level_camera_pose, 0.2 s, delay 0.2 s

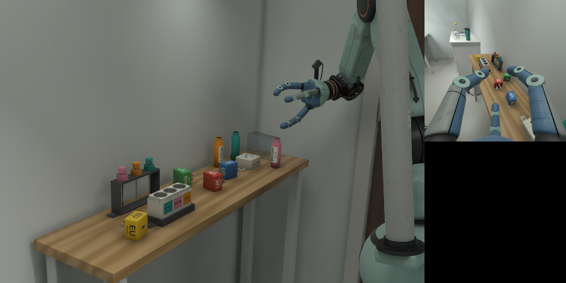R 219 232 1370, -85 13 -51, -43 40 81, 72, tips 0 -22 152, 29 17 151, -66 39 147. Camera 480, 1 25 97, 100 -3 0
R555558592415513449457540581072t500500500i500500500m500500500

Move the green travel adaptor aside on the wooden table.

R555558592415513449457540581051t500510496i482489496
